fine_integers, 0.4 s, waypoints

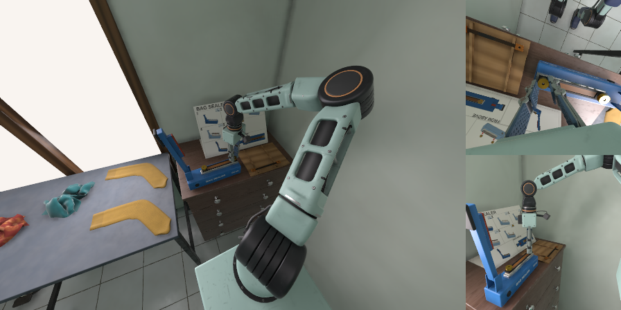R 483 -137 113, 1 0 -100, -50 87 0, 25. Base. Camera -7 101 688, 63 -30 -72, -43 -90 0
48263,-13672,11296,-8054,30262,-28,2508,0,0,0

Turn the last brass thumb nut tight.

48130,-13719,11296,5451,30842,-91,1552,4,1,0
